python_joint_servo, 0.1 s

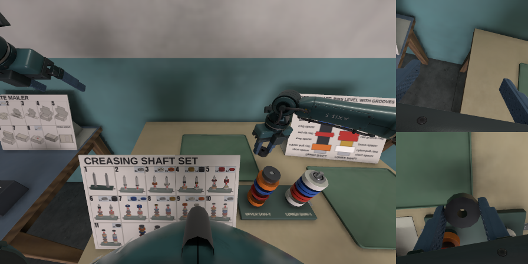R joints 92 54 -98 104 -91 83 41, 460 -253 961, 2 0 -100, 15 -99 0, 44. L joints 128 77 -103 105 -93 77 27, 502 409 1198, 62 0 -79, 0 -100 0, 110. Torso joints 424. Base. Head 0 41. Camera 113 0 1360, 75 0 -66, 0 -100 0
right.servo_j([1.610, 0.939, -1.719, 1.807, -1.586, 1.441, 0.716])
right.gripper.move(0.044)
left.servo_j([2.230, 1.350, -1.794, 1.826, -1.630, 1.351, 0.479])
left.gripper.move(0.110)
torso.move(0.424)
base.move(0.000, 0.000, 0.000)
head.move(-0.001, 0.722)

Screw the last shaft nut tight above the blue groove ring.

right.servo_j([1.640, 1.000, -1.699, 1.854, -1.566, 1.477, 0.545])
right.gripper.move(0.034)
left.servo_j([2.229, 1.351, -1.795, 1.828, -1.630, 1.351, 0.479])
